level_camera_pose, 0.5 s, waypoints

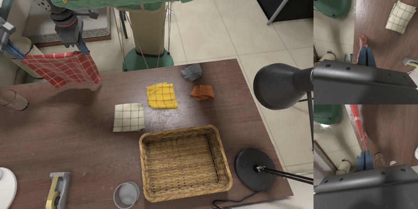R -522 467 405, 1 100 1, 8 1 -100, 2. L -280 467 426, 0 100 0, 9 0 -100, 3. Base. Camera 740, -1 92 40, 100 1 0
R369617351501600501508501400002 L430617357500600500509500400003 B500500500

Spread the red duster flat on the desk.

R369617351500600501508501400000 L430617357499600500508500400005
